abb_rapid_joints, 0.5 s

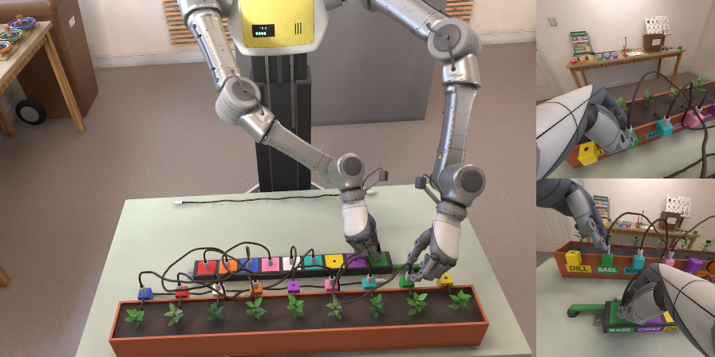R joints 66 -4 -100 50 19 -50 139, 702 221 54, 20 43 -88, 94 -34 5, 0, tips 17 39 136, 17 61 137, 7 48 68, -12 47 60. L joints 74 46 -120 60 52 12 99, 822 270 131, 4 -51 -86, -100 0 -4, 9, tips 16 -32 134, 17 -69 135, 7 -47 80, -11 -43 71. Torso joints 802. Base. Camera 1483 -14 995, -76 -3 -65, 1 100 -6
T_ROB_R: MoveAbsJ [65.6,-3.8,-100.0,50.1,18.8,-50.1,139.1], vmax, fine, tool0;
T_ROB_R: g_MoveTo 0.0;
T_ROB_R: Set_thumb [16.5,39.3,135.7];
T_ROB_R: Set_index [17.3,61.0,137.0];
T_ROB_R: Set_middle [6.8,48.4,68.0];
T_ROB_R: Set_ring [-11.6,46.9,60.4];
T_ROB_L: MoveAbsJ [74.0,46.0,-120.2,59.8,51.8,12.5,98.7], vmax, fine, tool0;
T_ROB_L: g_MoveTo 9.4;
T_ROB_L: Set_thumb [15.6,-32.4,133.9];
T_ROB_L: Set_index [16.6,-69.3,135.1];
T_ROB_L: Set_middle [7.0,-46.7,79.5];
T_ROB_L: Set_ring [-11.0,-43.2,70.8];
Set_torso [802.1];
Set_base [0.0,0.0,0.0];

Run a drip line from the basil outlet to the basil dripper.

T_ROB_R: MoveAbsJ [65.1,-5.0,-100.6,47.5,19.4,-48.8,138.7], vmax, fine, tool0;
T_ROB_R: Set_thumb [21.5,79.0,116.9];
T_ROB_R: Set_index [25.0,21.0,117.0];
T_ROB_R: Set_middle [6.8,48.9,67.4];
T_ROB_R: Set_ring [-11.6,46.8,60.5];
T_ROB_L: MoveAbsJ [74.9,46.4,-121.0,60.6,51.7,12.6,99.5], vmax, fine, tool0;
T_ROB_L: g_MoveTo 0.0;
T_ROB_L: Set_thumb [19.4,-64.0,121.7];
T_ROB_L: Set_index [22.1,-38.8,122.4];
T_ROB_L: Set_middle [7.0,-46.7,76.4];
T_ROB_L: Set_ring [-11.0,-43.8,68.3];
Set_base [0.1,0.1,0.0];
